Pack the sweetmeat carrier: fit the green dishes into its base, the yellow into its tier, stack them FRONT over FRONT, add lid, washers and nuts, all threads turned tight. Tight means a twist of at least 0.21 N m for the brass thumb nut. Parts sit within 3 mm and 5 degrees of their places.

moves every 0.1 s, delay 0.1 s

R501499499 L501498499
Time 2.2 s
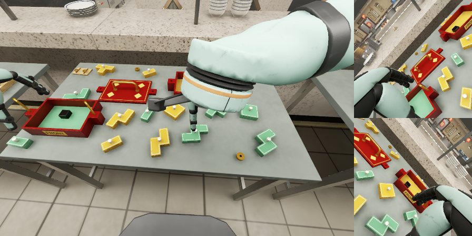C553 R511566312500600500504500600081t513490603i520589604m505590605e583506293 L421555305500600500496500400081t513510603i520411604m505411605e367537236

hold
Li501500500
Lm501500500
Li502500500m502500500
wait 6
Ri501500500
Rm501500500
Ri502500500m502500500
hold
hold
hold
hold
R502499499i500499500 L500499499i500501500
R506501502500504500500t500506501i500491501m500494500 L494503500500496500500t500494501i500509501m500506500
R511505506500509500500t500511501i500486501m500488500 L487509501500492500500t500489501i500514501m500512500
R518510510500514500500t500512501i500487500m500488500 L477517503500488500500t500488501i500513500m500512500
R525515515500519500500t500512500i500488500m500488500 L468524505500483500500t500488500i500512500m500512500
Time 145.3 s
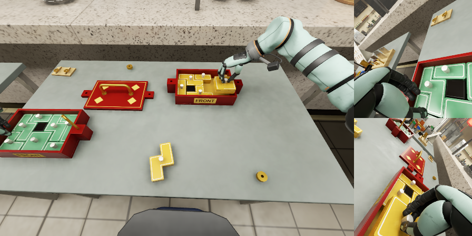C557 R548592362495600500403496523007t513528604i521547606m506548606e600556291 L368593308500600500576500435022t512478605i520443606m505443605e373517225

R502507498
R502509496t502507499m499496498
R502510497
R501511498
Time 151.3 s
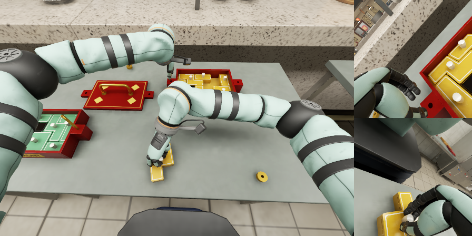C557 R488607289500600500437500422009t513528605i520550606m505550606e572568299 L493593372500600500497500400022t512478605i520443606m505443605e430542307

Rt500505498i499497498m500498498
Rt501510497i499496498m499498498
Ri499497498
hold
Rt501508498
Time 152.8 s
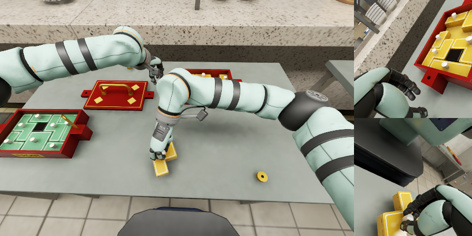C557 R491601294500600500451500413007t513530605i520549606m505549605e571563301 L479591360499600501456500410022t512478605i520443606m505443605e409542300

R522480536501464500500 L470503476499525499500e468501477
R524480538501462500500 L478503482499519500500
R525481537500462499500 L486502487500513500500
R524484537501462499500 L494501493
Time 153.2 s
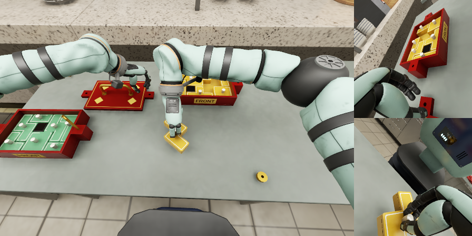C557 R501593310499600500504500400007t513530605i520549606m505549605e564544304 L467593351500600501428500430022t512478605i520443606m505443605e394542290

R524487538501462500500 L499499497499502500500
R524491538501461500500
R524493538502461499500
R525495538502461499500
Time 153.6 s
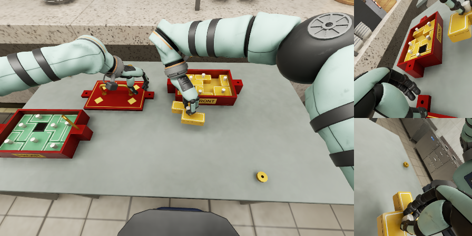C557 R511589327499600499558500419007t513530605i520549606m505549605e552528302 L466594350500600500426500433022t512478605i520443606m505443605e392543288

R525497538501461499500
R525498538501461499500
R525499538502461499500
R526500538502461500500
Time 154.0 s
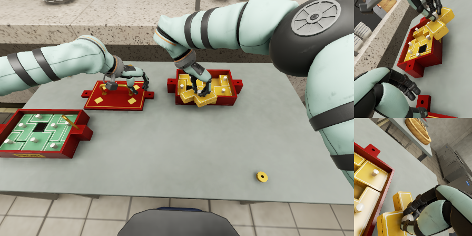C557 R521589345499600499593500464007t513530605i520549606m505549605e545522300 L466594350500600500426500433022t512478605i520443606m505443605e392543288

R525501538502461500500
R525502538502462499500
R524502537501462499500
R522502534501465500500e527509504
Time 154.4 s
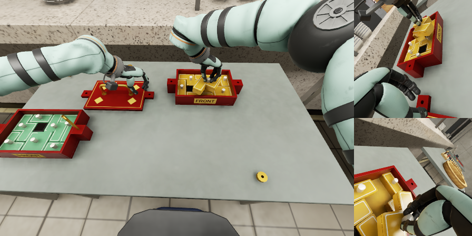C557 R532590362500600499598500522007t513530605i520549606m505549605e552521301 L466593350500600500426500433022t512478605i520443606m505443605e392543288

R519503529502470501500e525510504
R515502522502477500500e518509502
R510500514501485500500
R506500505501492500500
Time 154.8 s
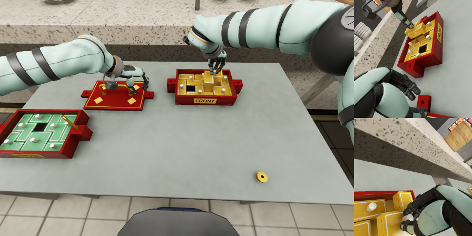C557 R539591374500600500580501560007t513530605i520549606m505549605e563524302 L466594350500600500426500433022t512478605i520443606m505443605e392543288

hold
R501498499
hold
hold
